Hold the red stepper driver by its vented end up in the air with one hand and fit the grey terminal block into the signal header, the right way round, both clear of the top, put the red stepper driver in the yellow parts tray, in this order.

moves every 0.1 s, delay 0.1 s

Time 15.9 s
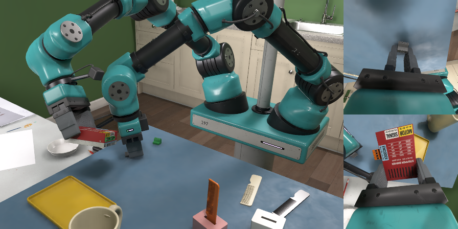C525 R448585416540580456476463410066 L475616444517599504479500598020

hold
hold
L500497500
L500493500
L500486500
L501480498500501500500
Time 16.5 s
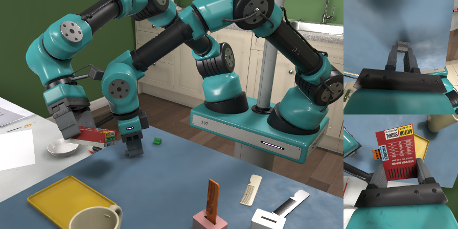C525 R448585416540580456476463410066 L475613444517599504479500598020

L503476491498504499500
L505476483495506499500
L508478475492509499500
L511479468490512499500
L511481464489513499500
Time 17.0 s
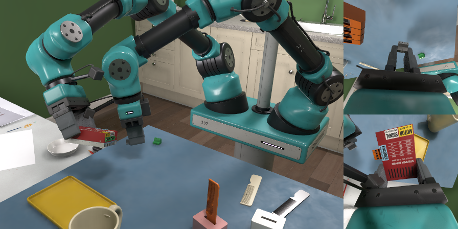C525 R448585416540580456476462410066 L479600433518598491493510599020

L511480463488514500500
L511481462488514500500
L510480463488514501500
L507482467489513501500
L503484473490510502500
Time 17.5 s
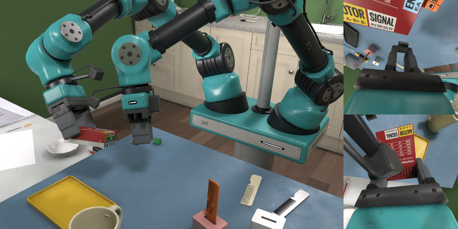C525 R448585416540580456476462410066 L484590414511594467518531593020

L496490482493507501500
L489494492496505501500
L486498499
L487499503
L490500503
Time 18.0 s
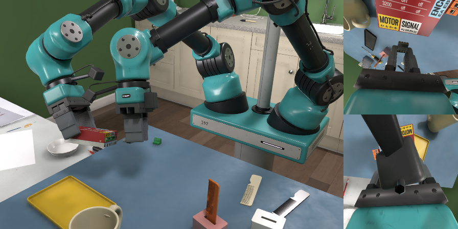C525 R448585416540580456476463410066 L479587409507591460524538589020

L494500502
L497500501
hold
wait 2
L499500500
L498499500
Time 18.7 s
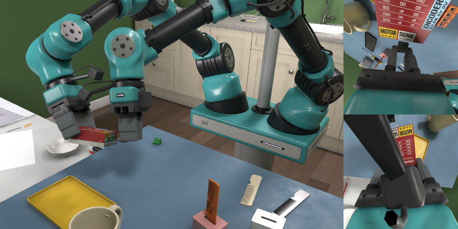C525 R448585416540580456476463410066 L477587410507591460524538589020

L496499500500500501500
L494500500
L494500501
L495500501
L496500501
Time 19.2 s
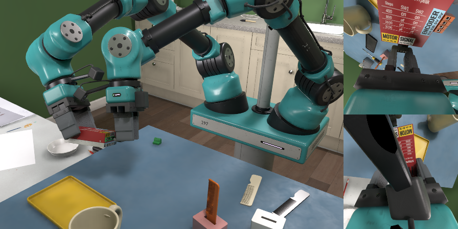C525 R448585416540580456476463410066 L475586410506591460524538589020

L496500501
L495499502
L495500502501500501500
L494500502
L494500502
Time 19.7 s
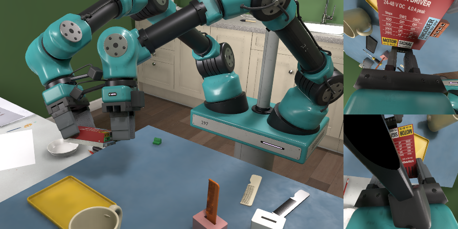C525 R447585416540580456476462411066 L473586411506592461524537590020

L494499502
hold
hold
L498500501
L500500500
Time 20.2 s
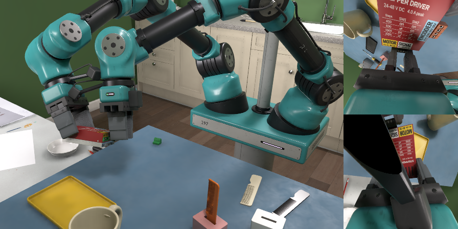C525 R447585417539581456476462411066 L472586411507592460524537590020

L502500500
L502499500
L501499500
hold
L500500500
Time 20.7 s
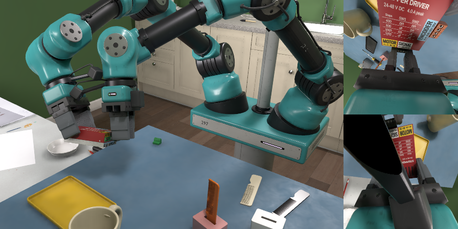C525 R448585416540580456476463410066 L473586411506592461524537590020

hold
hold
L500500500500500500510
hold
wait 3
L501500499500501501500
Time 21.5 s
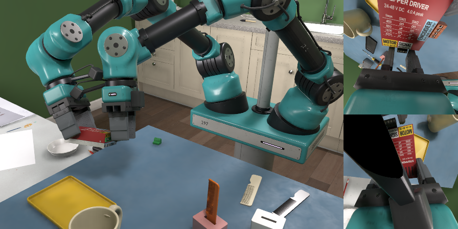C525 R448585416540580456476463410066 L473586411506592461524537590030

L503500499500502503500
L505501498501502505500
L505501498502503508500
L505502498503505511500
L504501498503505510500
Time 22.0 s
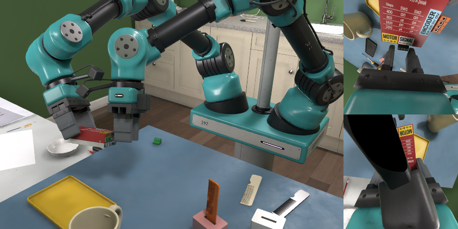C525 R448585416540580456476463410066 L475587410493593463524538589030

L502502499502503507500
L501501500
L501500499
hold
hold
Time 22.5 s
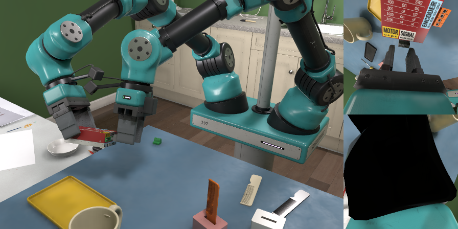C525 R448585416540580456476463410066 L476587409486593465524538589030

L500500500500500501471
hold
hold
hold
hold
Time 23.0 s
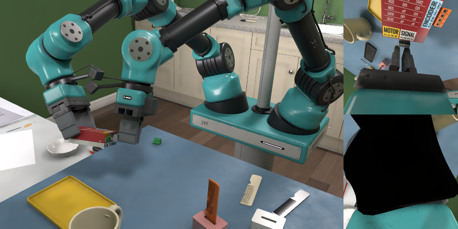C525 R448585416540580456476463410066 L476587409485592465524538589000

hold
hold
L499500501
L497500501
L496500501
L495500501
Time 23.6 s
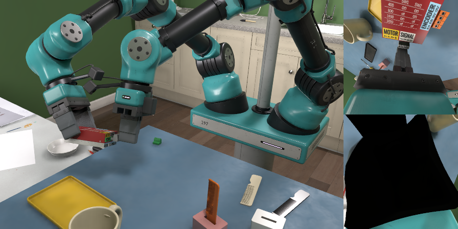C525 R448585416540580456476463410066 L475587410485592465524538589000

L494500502
L492500503
L491500503
L490500503
L490500503
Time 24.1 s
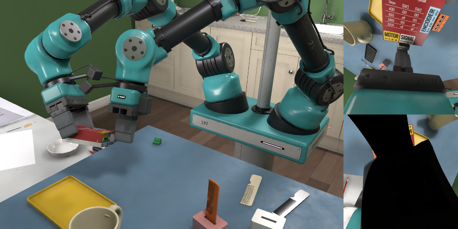C525 R446585417538581456476462410066 L472587410486592465524538589000

L491500504
L492500503
L494499503
L496499502
L500499501
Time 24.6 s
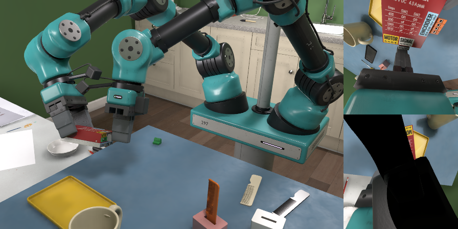C525 R446585417539581455476462411066 L471588410487593464524538590000

L505500500
L509499498
L512499497
L512500497
L508501498
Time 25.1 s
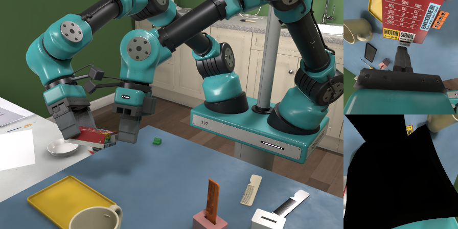C525 R448585416540580456476463410066 L476587409485592465524538589000

L503500499
hold
L501500500
hold
L500500500
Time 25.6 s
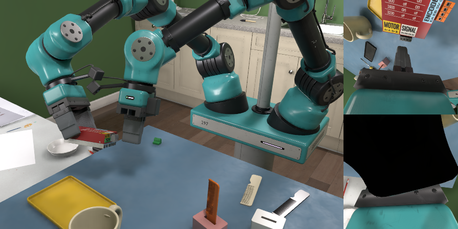C525 R448585416540580456476463410066 L477587409485592465524538589000

L500500500500500500532
L500500500
hold
hold
hold
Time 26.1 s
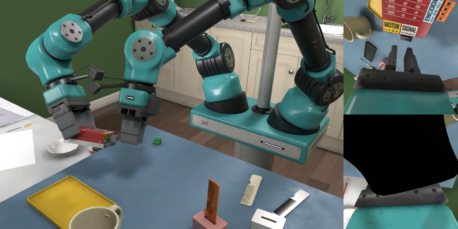C525 R448585416540580456476463410066 L477587409485592465524538589029

hold
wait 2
L499500500500500499500
L499500501500500498500
L497500501499498496500
L495500501498497494500
